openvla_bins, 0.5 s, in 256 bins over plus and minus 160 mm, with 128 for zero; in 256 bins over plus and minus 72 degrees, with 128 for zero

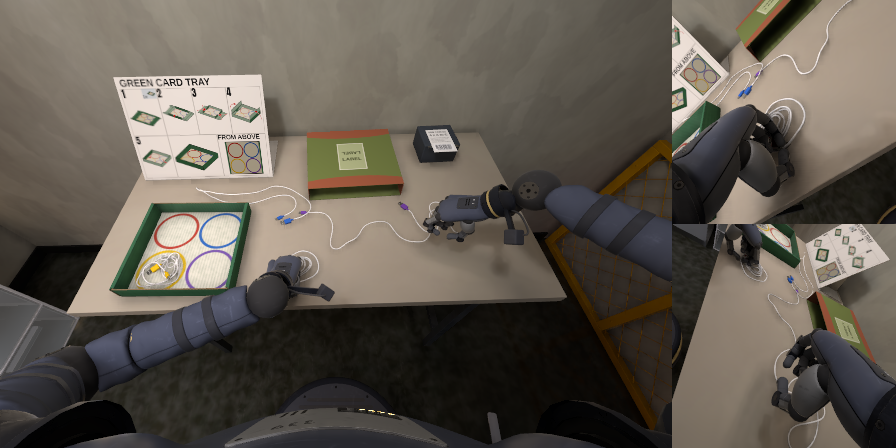R 258 30 673, 0 58 81, -92 -33 23, 6, tips 17 32 106, 18 62 108, 6 44 75, -10 40 66, -21 39 59. L -102 153 709, 0 57 82, -2 82 -57, 0, tips 18 -38 105, 19 -56 106, 6 -44 65, -10 -41 58, -21 -41 53. Base. Head 0 54. Camera 1462, 0 -58 -81

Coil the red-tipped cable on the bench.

128 128 128 128 128 128 17 128 128 128 128 128 128 128 128 128 128 128 128 128 128 128 125 124 124 128 140 144 0 128 128 128 128 129 128 128 128 128 127 127 127 128 128 128 128 128 128 128 128
